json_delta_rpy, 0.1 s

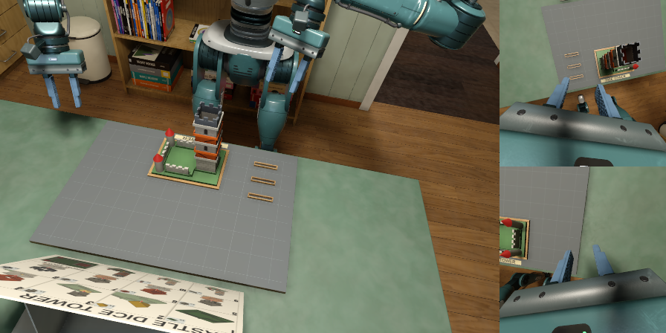R 427 -381 956, 37 13 -92, 34 -94 0, 38. L 377 128 1096, 34 -15 -93, -40 -91 0, 49. Base. Camera 982 109 1520, -64 -2 -77, -16 98 10

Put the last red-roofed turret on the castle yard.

{"left": {"position": {"x": 4.1, "y": 23.0, "z": -7.8}, "rotation": {"roll": 0.1, "pitch": -0.1, "yaw": 0.4}, "grip": 0.81}}
